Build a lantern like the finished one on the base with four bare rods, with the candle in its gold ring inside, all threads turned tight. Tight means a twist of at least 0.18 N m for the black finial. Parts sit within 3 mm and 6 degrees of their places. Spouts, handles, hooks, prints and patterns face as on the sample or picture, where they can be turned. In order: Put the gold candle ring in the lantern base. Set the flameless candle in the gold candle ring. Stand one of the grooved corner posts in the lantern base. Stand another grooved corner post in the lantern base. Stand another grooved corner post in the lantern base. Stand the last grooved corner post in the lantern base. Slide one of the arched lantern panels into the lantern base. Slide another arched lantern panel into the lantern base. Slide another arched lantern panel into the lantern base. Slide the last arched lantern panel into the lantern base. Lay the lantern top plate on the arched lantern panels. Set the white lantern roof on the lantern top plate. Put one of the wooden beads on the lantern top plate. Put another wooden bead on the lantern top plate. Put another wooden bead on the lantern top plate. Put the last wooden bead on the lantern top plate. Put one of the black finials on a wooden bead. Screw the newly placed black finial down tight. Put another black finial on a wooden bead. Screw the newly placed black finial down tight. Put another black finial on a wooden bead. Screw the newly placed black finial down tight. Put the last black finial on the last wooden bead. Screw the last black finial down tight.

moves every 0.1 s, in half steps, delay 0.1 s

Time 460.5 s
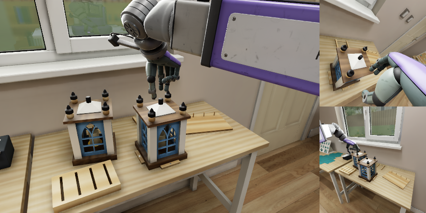C526 R499556388501600500547500588050t515515621i524580623m506580623r491531578l481532570e509507346

R502500498500502500500
hold
R502498500
hold
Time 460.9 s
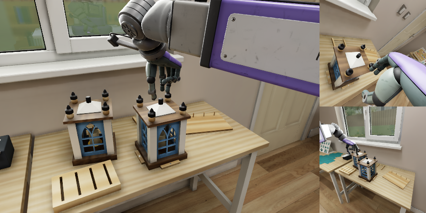C526 R499556387501600500549500587050t515515621i524580623m506580623r491531578l481532570e509507346

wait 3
R504496500
hold
R502498500
hold
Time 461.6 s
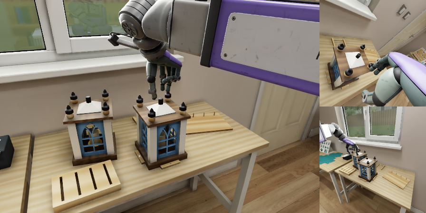C526 R500555387501600500548500587050t515515621i524580623m506580623r491531578l481532570e509507346

hold
hold
hold
hold
